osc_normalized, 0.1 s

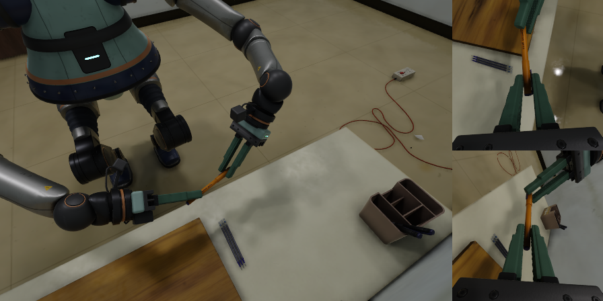R 549 86 143, 12 92 -37, 52 26 81, 10. L 522 184 138, 12 -60 -79, -95 -29 8, 14. Camera 824 25 627, -56 30 -77, 48 87 -2

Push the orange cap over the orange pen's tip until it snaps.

[0.000, 0.000, 0.000, 0.000, 0.000, 0.000, 0.09, 0.000, 0.000, 0.000, 0.000, 0.000, 0.000, 0.99]
